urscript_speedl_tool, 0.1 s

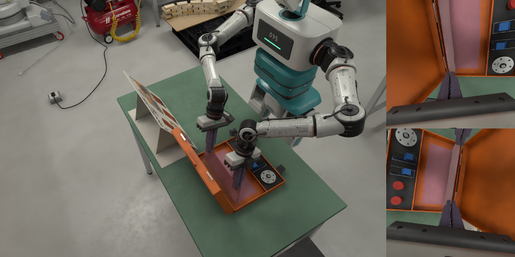R 19 979 689, -12 95 -29, -85 -25 -47, 3. L 116 979 513, -12 95 -29, 84 25 48, 3. Base. Camera 1087, -4 77 64, 100 5 0

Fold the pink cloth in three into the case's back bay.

speedl(in_tool([-0.006, -0.120, 0.045, 0.00, 0.00, 0.00]), a=5) # right
rq_move(244) # right
speedl(in_tool([0.007, 0.116, 0.041, 0.00, 0.00, 0.00]), a=5) # left
rq_move(243) # left
set_base([0.000, 0.000, 0.00])
